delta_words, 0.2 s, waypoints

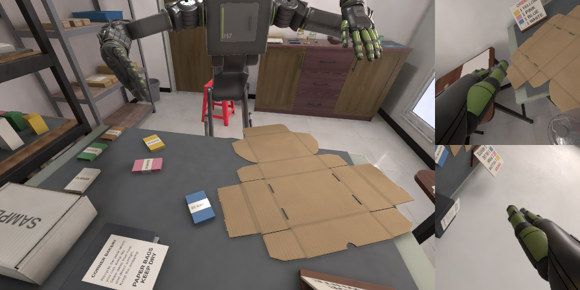R -251 158 392, -33 24 -91, 93 -7 -36, 31, tips 55 104 74, 27 145 95, 5 154 102, -18 145 97, -40 123 85. L 408 159 680, 0 100 0, -8 0 100, 28, tips 56 -104 74, 26 -140 101, 4 -153 102, -18 -145 97, -40 -121 87. Base. Camera 437, 0 61 79, 100 1 0

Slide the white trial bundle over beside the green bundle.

R left 51 down 50 away 22 tipaway 17 cw 13 tipright 18 close 1t500500500i500500500m500499501r500499500l500501499 L right 0t500500500i501498497m500500500r500501501l500498497
